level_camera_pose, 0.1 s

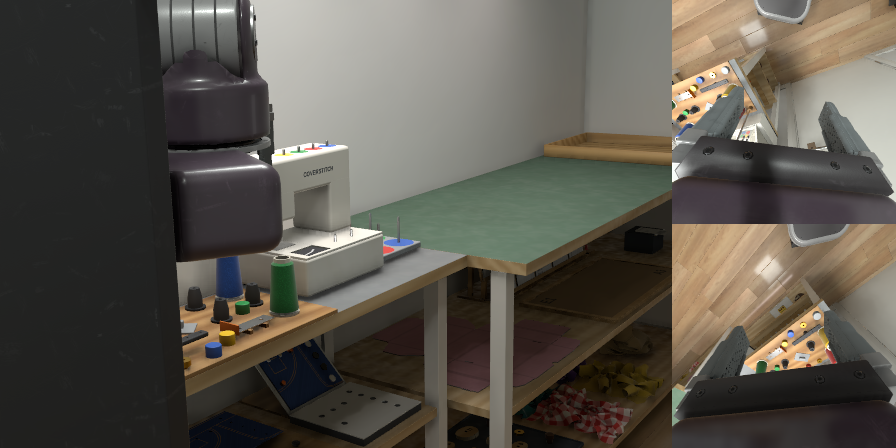R -149 193 1172, 0 100 0, -93 0 -36, 94. L -466 105 1087, 0 100 0, -93 0 -36, 94. Base. Camera 537, -1 23 97, 100 3 0
R463548543500600500407500464094 L384526522500600500407500464094 B500500500

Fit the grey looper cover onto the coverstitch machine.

B482464558
